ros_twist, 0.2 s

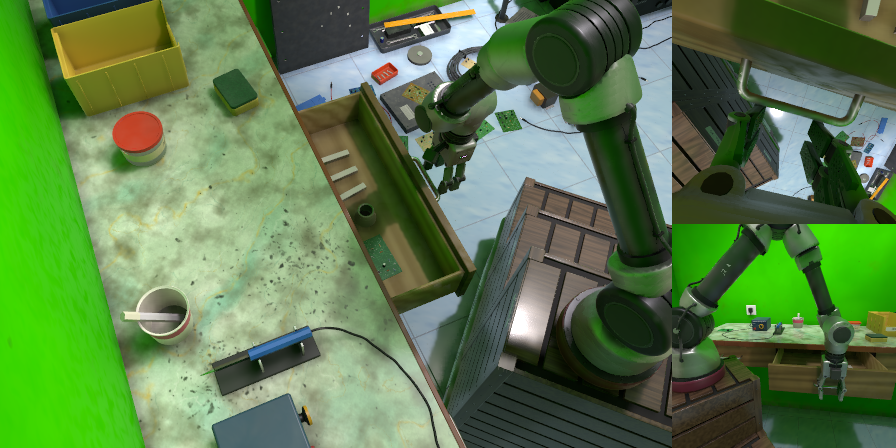R -23 -468 44, 5 -5 -100, -71 -70 0, 58. Camera 773 -411 1192, -45 -17 -88, -37 93 1

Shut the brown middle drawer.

twist: {linear: {x: 0.080, y: -0.086, z: 0.001}, angular: {x: -0.02, y: -0.01, z: 0.00}}
gripper: {position: 0.058}
